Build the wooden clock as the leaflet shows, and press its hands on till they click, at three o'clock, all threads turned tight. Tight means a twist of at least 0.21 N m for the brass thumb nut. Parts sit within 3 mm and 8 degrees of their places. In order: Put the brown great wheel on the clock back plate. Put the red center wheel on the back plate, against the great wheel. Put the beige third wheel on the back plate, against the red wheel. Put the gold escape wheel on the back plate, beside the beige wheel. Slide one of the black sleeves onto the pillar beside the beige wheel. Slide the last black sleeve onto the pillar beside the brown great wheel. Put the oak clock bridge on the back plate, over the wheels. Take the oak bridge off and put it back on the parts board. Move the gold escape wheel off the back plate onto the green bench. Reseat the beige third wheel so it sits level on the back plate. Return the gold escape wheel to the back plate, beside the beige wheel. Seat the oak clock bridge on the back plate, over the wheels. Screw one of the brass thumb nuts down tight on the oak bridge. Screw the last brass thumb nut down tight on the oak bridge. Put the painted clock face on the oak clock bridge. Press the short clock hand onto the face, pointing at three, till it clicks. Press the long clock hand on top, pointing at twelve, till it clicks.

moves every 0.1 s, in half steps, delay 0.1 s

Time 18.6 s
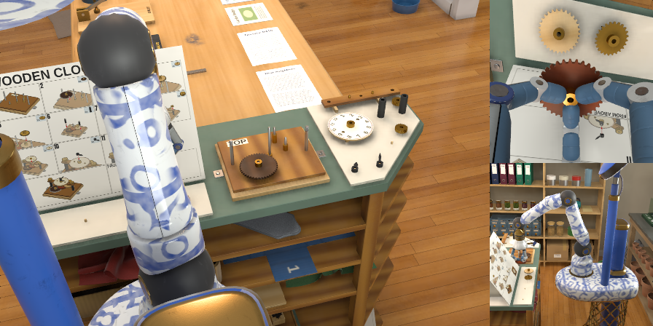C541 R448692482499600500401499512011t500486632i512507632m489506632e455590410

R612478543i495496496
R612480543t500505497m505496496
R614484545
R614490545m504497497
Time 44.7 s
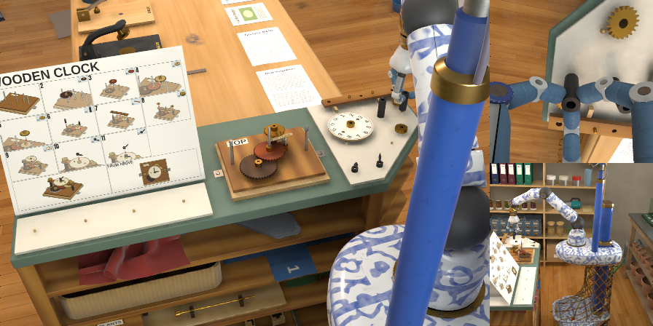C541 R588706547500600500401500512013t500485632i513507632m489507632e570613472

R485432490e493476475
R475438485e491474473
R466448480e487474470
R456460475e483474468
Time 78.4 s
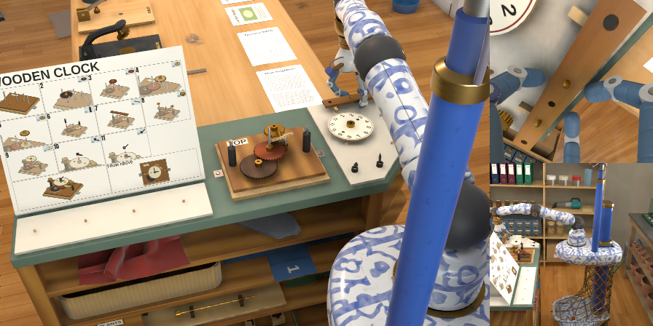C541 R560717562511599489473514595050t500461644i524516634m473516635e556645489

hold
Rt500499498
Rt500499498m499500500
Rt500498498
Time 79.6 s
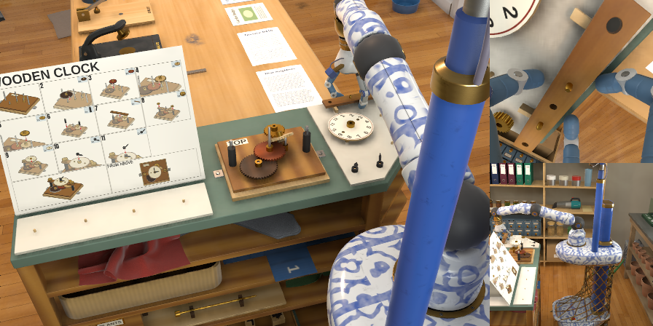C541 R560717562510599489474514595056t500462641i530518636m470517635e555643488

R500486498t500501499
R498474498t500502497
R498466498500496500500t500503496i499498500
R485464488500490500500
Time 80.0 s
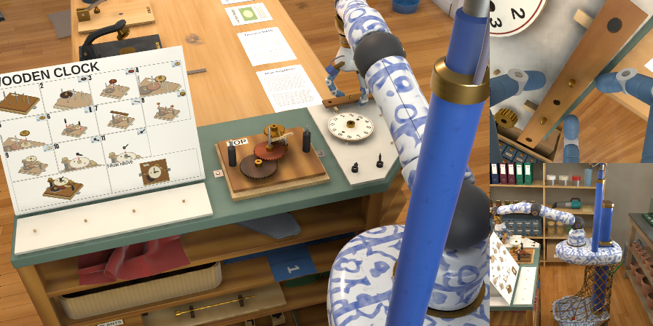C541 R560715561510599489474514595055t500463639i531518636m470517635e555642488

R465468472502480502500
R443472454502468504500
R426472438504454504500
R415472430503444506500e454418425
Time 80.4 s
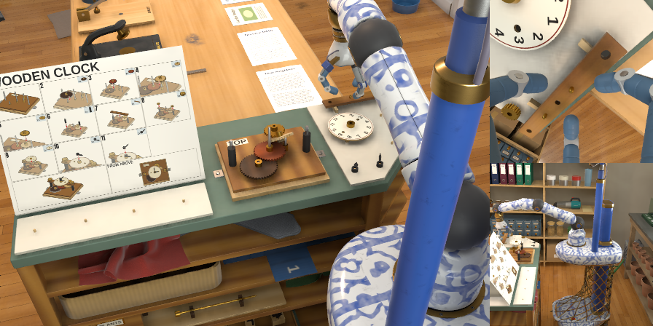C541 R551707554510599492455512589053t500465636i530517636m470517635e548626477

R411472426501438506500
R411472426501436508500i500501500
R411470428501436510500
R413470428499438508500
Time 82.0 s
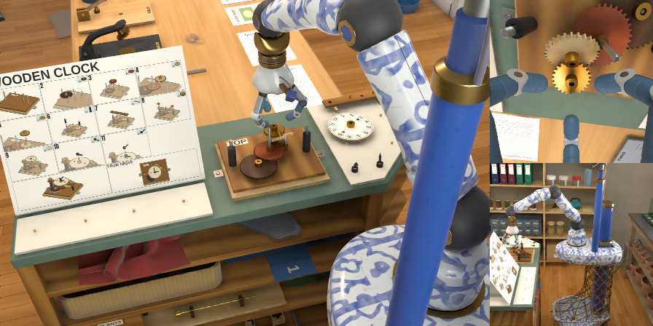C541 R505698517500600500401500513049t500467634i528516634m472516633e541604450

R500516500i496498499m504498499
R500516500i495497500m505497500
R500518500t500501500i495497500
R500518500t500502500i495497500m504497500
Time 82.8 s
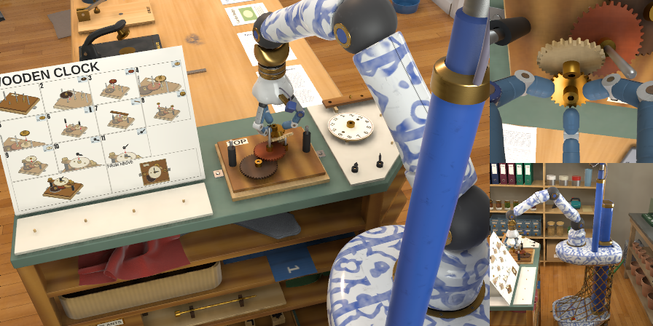C541 R505705517500600500401500513028t500475633i517510633m482511633e539606452

R500502500t500504500i495497500m505497500
Rt500504500i495497500m504497500
Rt500505500i495497500m505497500
Rt500505500i495497500m505497500
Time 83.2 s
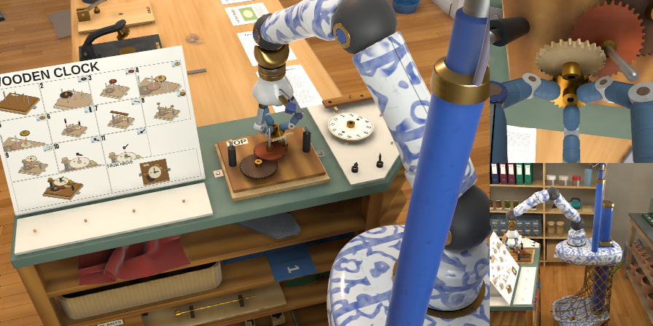C541 R505705517500600500401500513017t500480633i512507633m487508633e539606452

R502500500t500505499i500500499m505497499
Rt500505500m500500499
Rt500501499i496498497m503499498
R500496500t500502498i492495496m505497496
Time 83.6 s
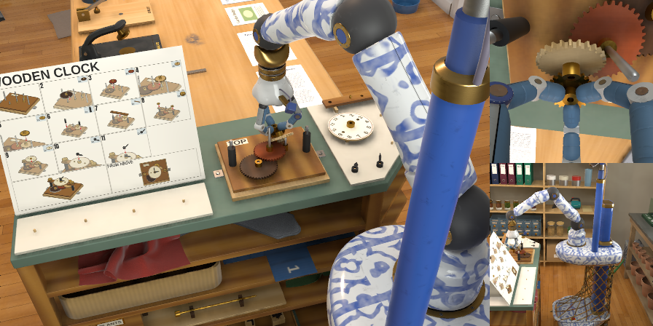C541 R505705517500600500401500513013t500485633i512507633m488507633e539606452

R500490500i491495495m507496495
R500488500t500503498i492496496m506496496
R502488500m506497496
R500488500t500504497
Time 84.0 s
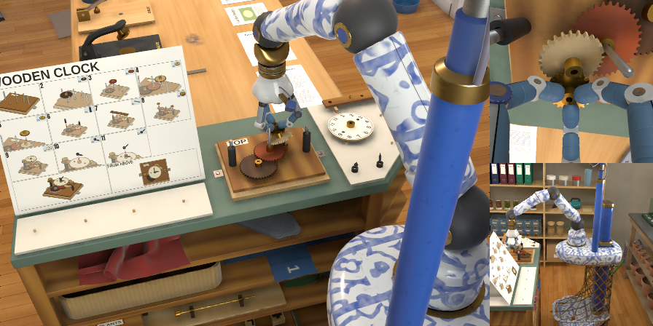C541 R505703517500600500401500513011t500484633i510506633m489506632e540605452

R500486500m507498496
R502488500
R502488500
R500488500
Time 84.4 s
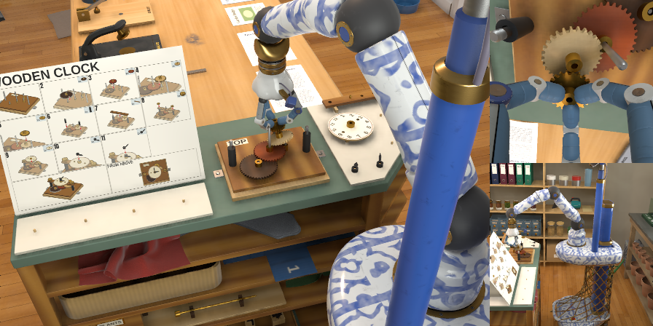C541 R505701517500600500401500513011t500484632i510506633m489506632e540605451

R500488500i493495495
R500488500m508497496e494500495
R500488500t500504497i492495494m509497495
Rm508497495
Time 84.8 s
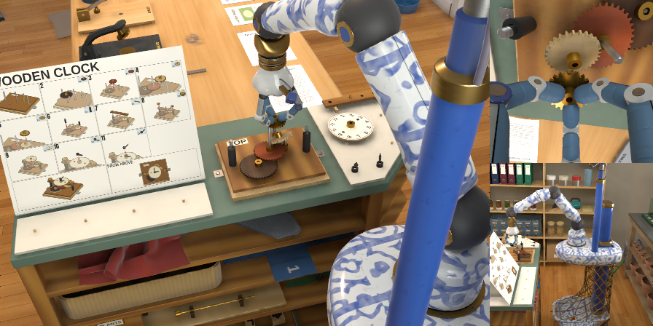C541 R505698517500600500401500513011t500484632i510506633m489506632e540604450

hold
hold
R499494510
R496492522
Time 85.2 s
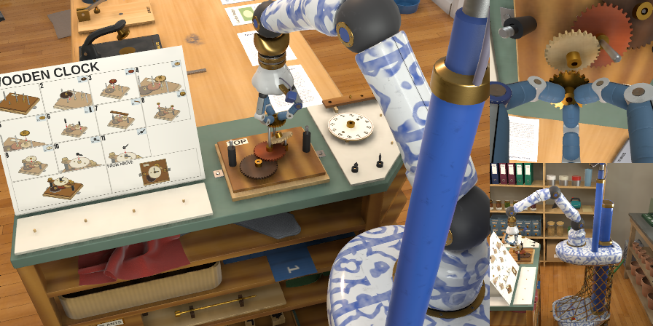C541 R505698517500600500401500513011t500484632i510506633m490506632e540604450

R492496539
R490498555
R492500557
R493504549
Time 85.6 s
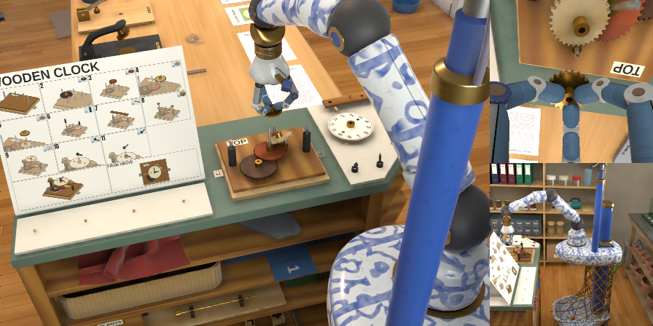C541 R503697527500600500401500513011t500484632i510506633m490506632e538609456

R493508542
R492514535
R495520528
R496526522
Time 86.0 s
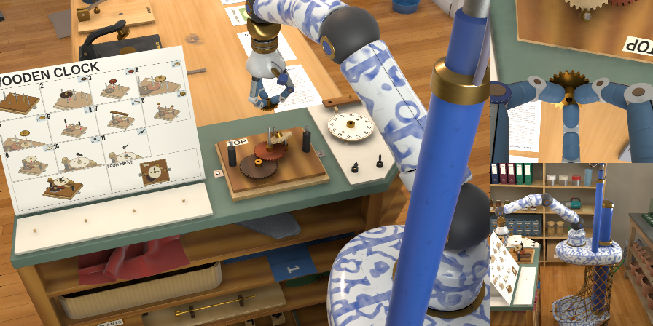C541 R501700536500600500401500513011t500484632i510506633m490506632e536619465

R496532516
R499538512
R499542506
R500546502
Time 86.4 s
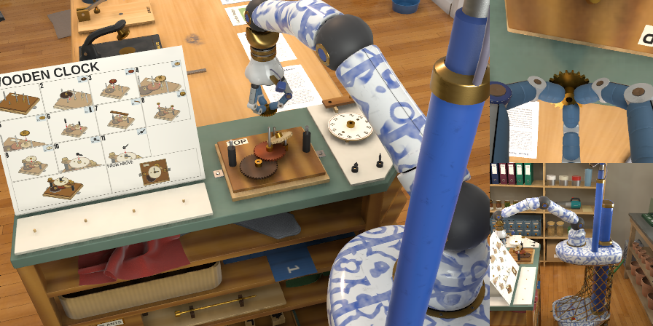C541 R501707539500600500401500513011t500484632i510506633m490506632e535623467

R500538500
R500526498
R500512498
hold
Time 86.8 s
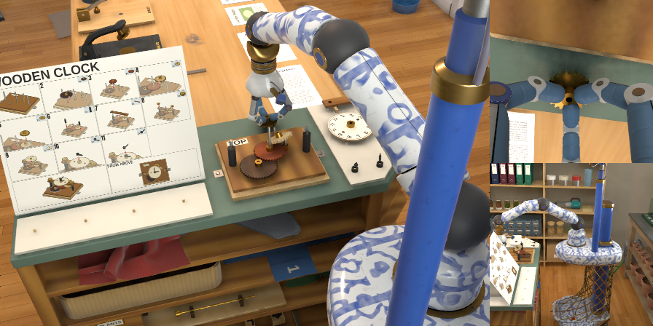C541 R501715539500600500401500513011t500484632i510506633m490506632e534626469

Rt500504498i492494494m508498495
hold
hold
hold
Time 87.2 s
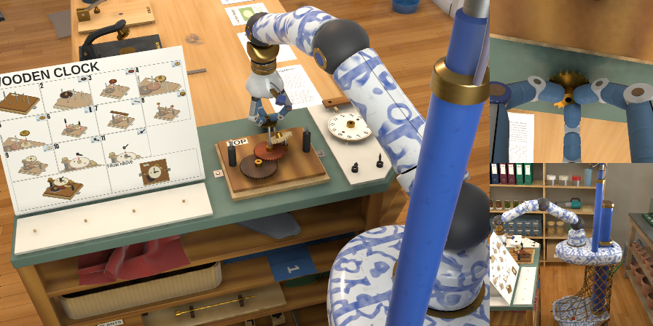C541 R501715539500600500401500513010t500484632i510505633m491507632e534626469

R502502500
R500506500
R500508500
R500508500
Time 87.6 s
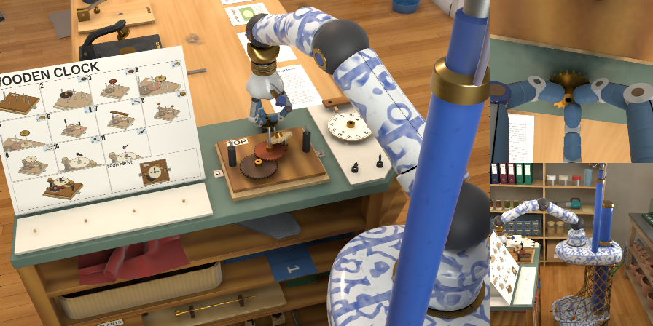C541 R501716539500600500401500513010t500484632i510505633m491507632e533626469

R500508500m506496496
hold
R500498500
hold
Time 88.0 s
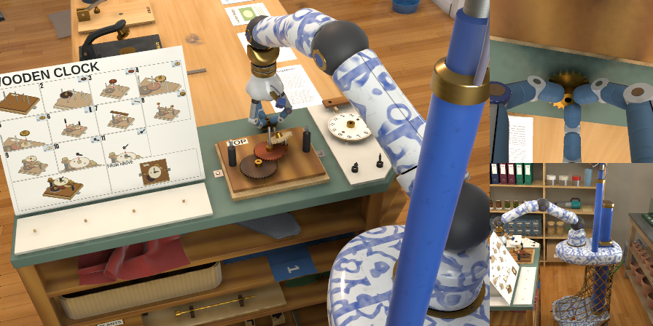C541 R501717539500600500401500513010t500483632i509505633m490507632e533626469

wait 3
Rt500505497i493495495m506495495
Rt500503498i496497497m504497497
Rt500501500i499499500m501499500
Rt500499500i501500500m499501500
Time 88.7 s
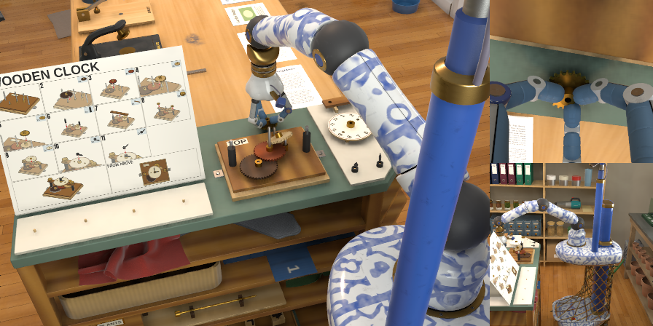C541 R501717539500600500401500513010t500483632i509505633m490507632e533626469

Rt500498500i502501500
Rt500498499i502501499m498501499
Rt500498500i502501500m497502500
Rt500493500i509505500m492505500
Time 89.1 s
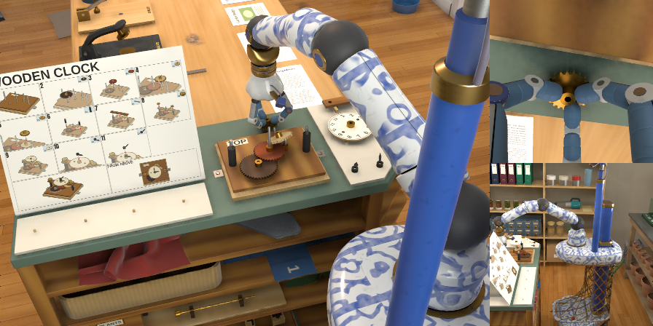C541 R501717539500600500401500513014t500481632i511506633m489507632e533626469

Ri509505500m491504500
Rt500497500m493503500
hold
hold
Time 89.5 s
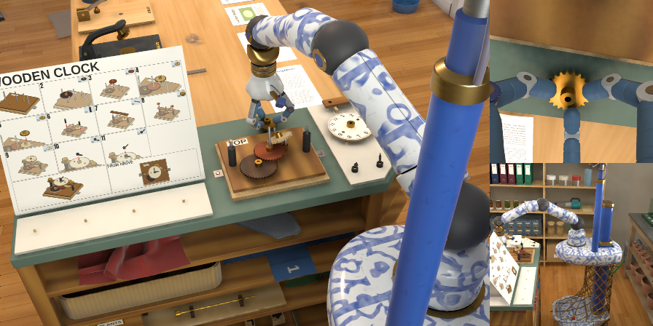C541 R501717539500600500401500513031t500475632i520511633m480512632e533626469

hold
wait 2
R500494500
R500484500
R500474498500502498500
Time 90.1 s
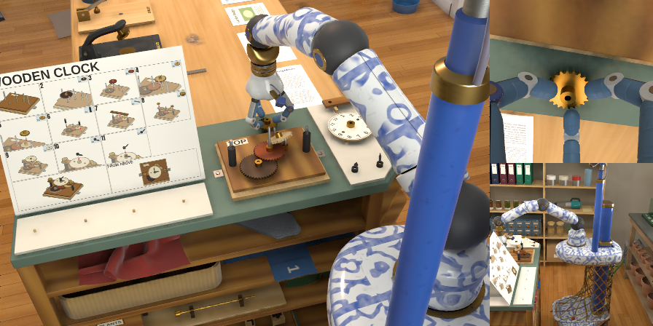C541 R501716539500600500401500513032t500476632i520512633m480512632e533626469

R500462498500508496500
R501454494501520490500
R502452486502532484500
R498454478502542480500
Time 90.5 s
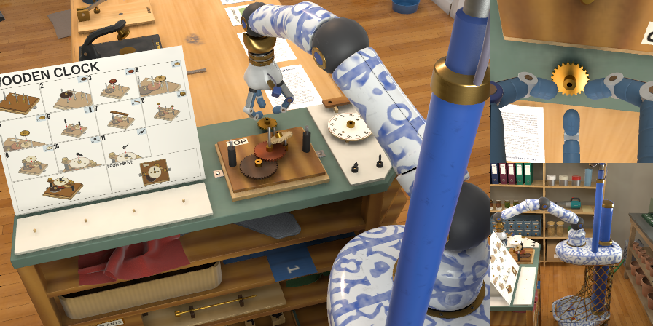C541 R501706538507600500404507527032t500476632i520512633m480512632e532624466

R499460470500546478500
R499466468498546478500
R499470468496546477500
R500474466492548477500
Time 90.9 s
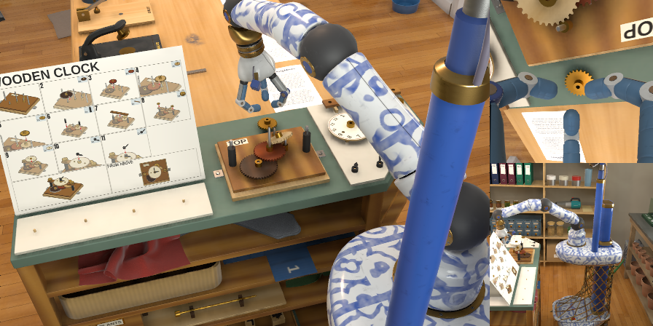C541 R501699531520598496418519555032t500476632i520512633m480512632e528624463

R499474468490548479500
R499472468490548479500
R502472466488546481500
R504478464486542484500
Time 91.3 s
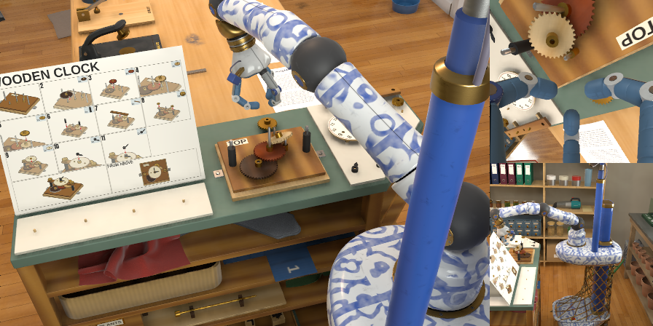C541 R501692523532592477451537579032t500476632i520512633m480512632e524634467

R508488467487536487500
R509502471489528491500
R511520473491522493500
R513530477494516495500
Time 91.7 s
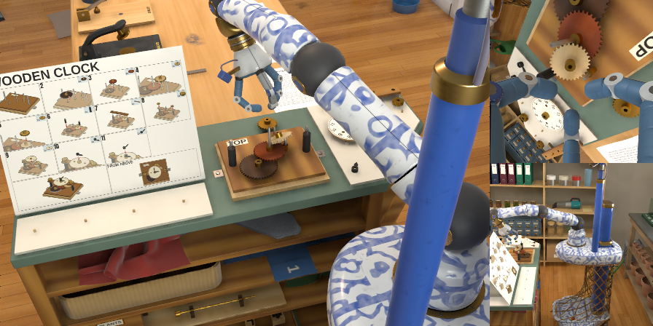C541 R503692515533587463473546584032t500476632i520512633m480512632e524636469

R510532483
R509524489
hold
hold
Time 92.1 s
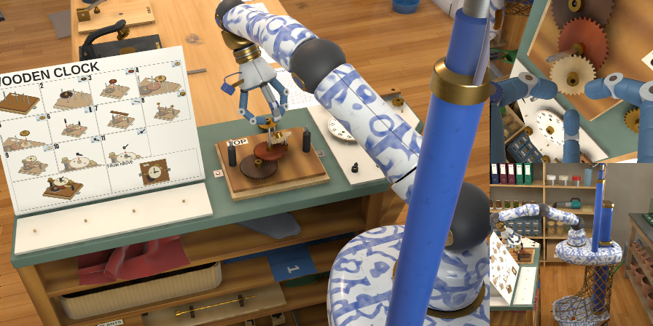C541 R505697513532586461476547585032t500476632i520512633m480512632e524633466

R500500500
hold
hold
R502510496t500506500i496498500m504498500
R505522492
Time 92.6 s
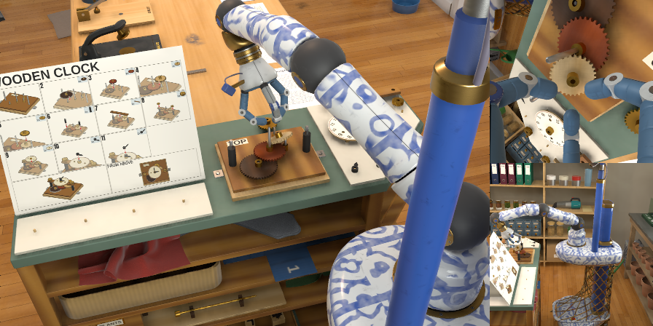C541 R505698513532586461476547585030t500477632i520511633m480512632e524632466

R507524491498500502500i495497500m504497500
R507520491t500504500i495497500m504497500
R507518491500500500500i495497500m504497500
R507516491t500503500i495497500m504498500
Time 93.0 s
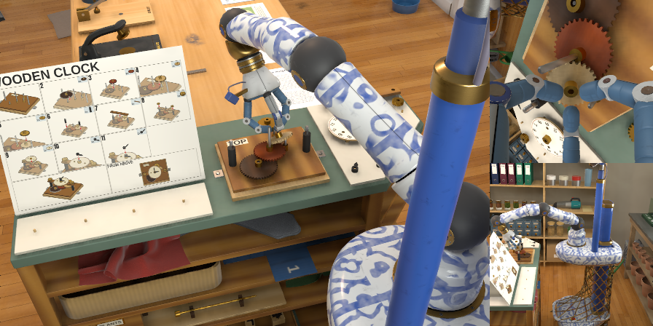C541 R507703510531586460476548584018t500483632i514508633m485508633e523631465

R507512495t500504500i495497500m504498500
R504508496t500504500i495497500m504498500
R502506498t500499500i499500499m504498500
Rt500500499i498498498m501499499
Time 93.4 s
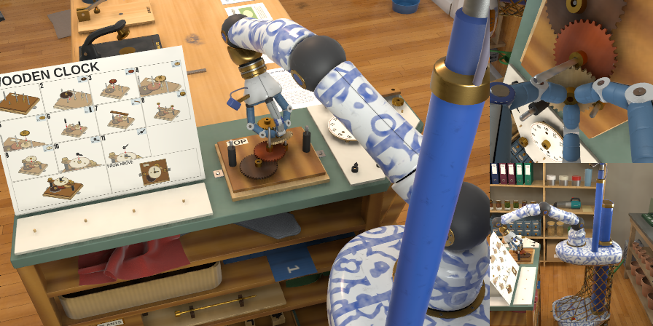C541 R508705510532586460476548585011t500486633i511507634m488507633e523630464

Rt500502498i495497496m504497497
Rt500506497i493495495m506496495
Ri493495495
hold
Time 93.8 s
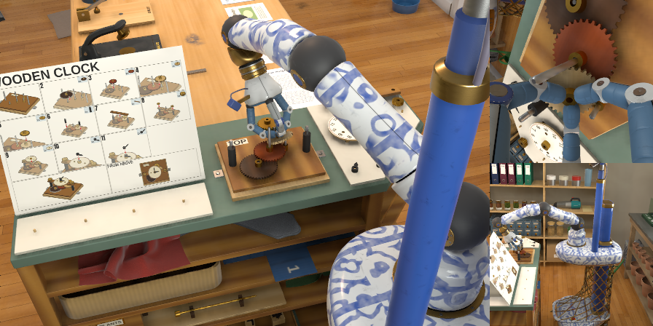C541 R508705510532586460476548585011t500485632i510506632m489507632e523630464

hold
Rm506496495
R502496500
R504490500t500503499i495496497m504497497
R506486501506500505500
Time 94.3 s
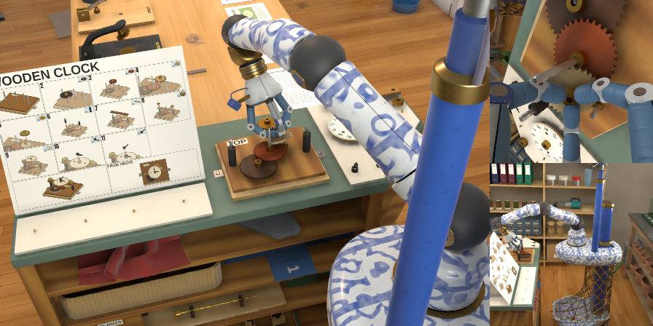C541 R508704510532586460476548585011t500485632i511506633m489507632e524630464

R506484499511500509500e503464474
R506486497517500512500e508450463
R506488499522500517500e519438458
R506488499524500519500
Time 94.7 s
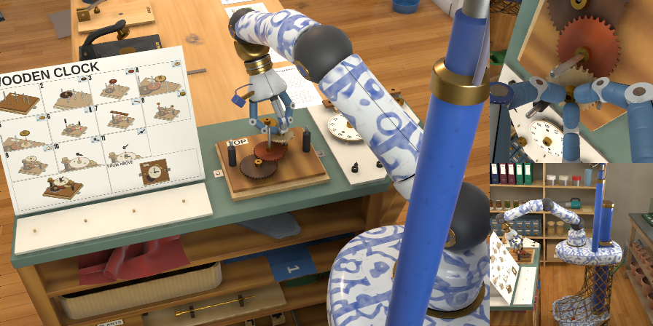C541 R509702510523593471472535590010t500485633i511506633m489506632e526619457

R506488497524498521500t500505497i494496495m504497497
R506490497524498521500i493496495m505497496
R508490497526500519500t500506496m505496496
R511492495524500519500
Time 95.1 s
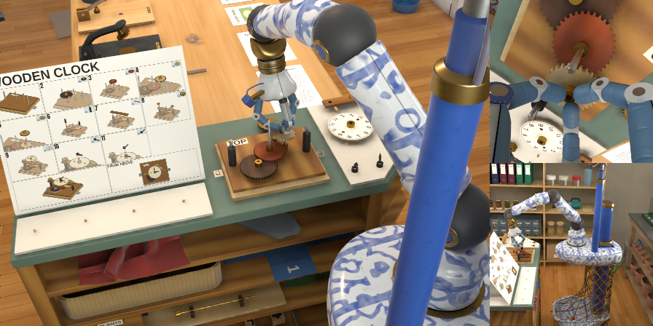C541 R510700510509599490469513594010t500485633i510505633m489506632e533606447

R513496493522500517500
R509498495513500509500
R502498498504500504500t500505497i495496496m504497497
Rt500504497i496497497m503498498
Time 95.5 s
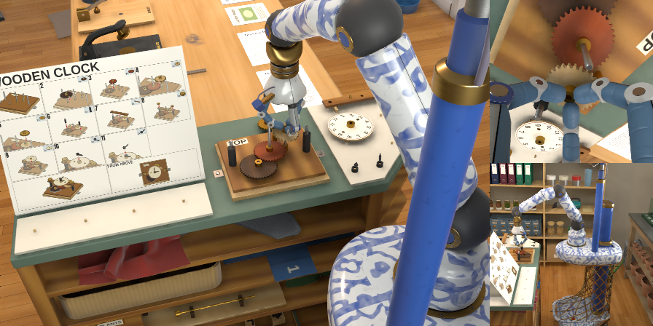C541 R511699509500600500468500595010t500485633i510505633m489506632e539601441

R500500500500500500500
R500500498500500498500
R498500502495500487500
R495502506490500477500
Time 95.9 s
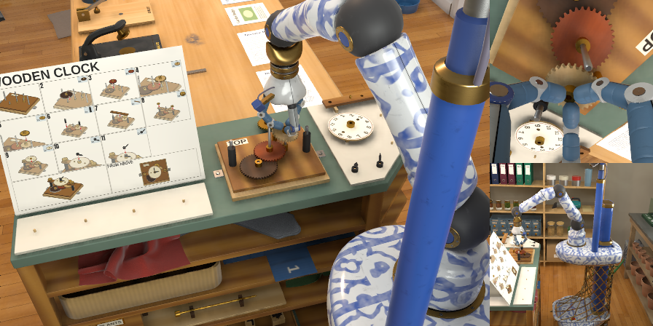C541 R511699509502600499468501595010t500485633i510505633m489506632e538601441

R493504505489500473500
R496504504489500475500
R498508502494500483500
R500514502
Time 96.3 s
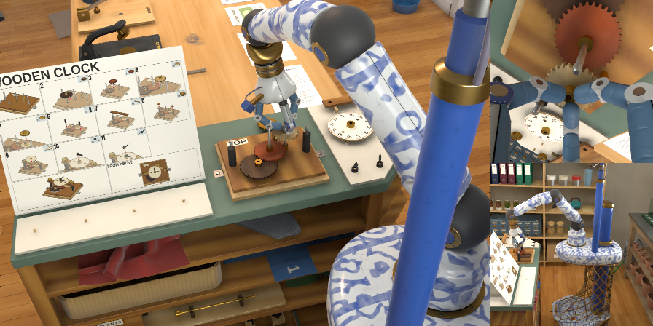C541 R511701510521597491470515594010t500485633i510505633m489506632e529609446

R502518500
R502522500
R500522500
R500518500
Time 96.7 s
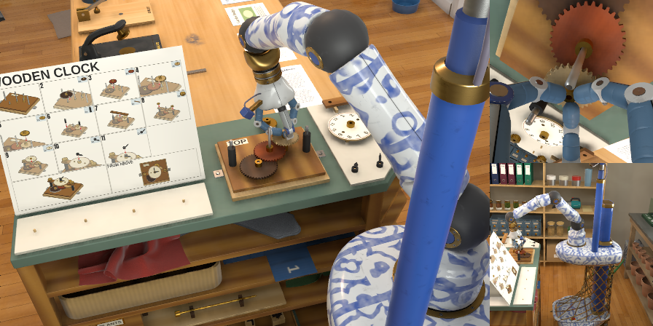C541 R511704510521597491470515594010t500485632i510505633m489506632e528610447

Rt500505497i495496497m504497497
Ri496497497m503497497
Ri495496497m504497497
Rt500506496i494496496
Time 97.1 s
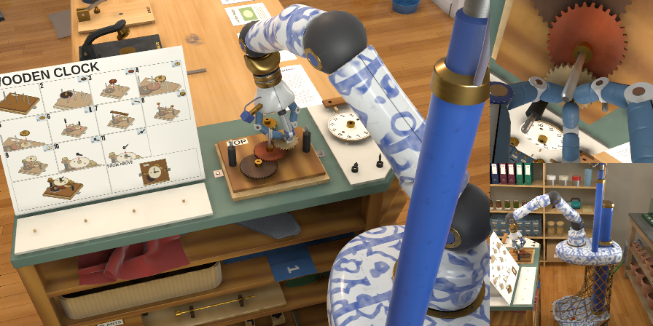C541 R511706510521597491470515594010t500485632i510505632m489506632e528611447

Rt500505497i496497497
Rt500502499i498499499m501499499
Rt500499500i501500500m499500500
R500498502t500498500i501501500m499501500
R500494500t500498500i502501500m498502500
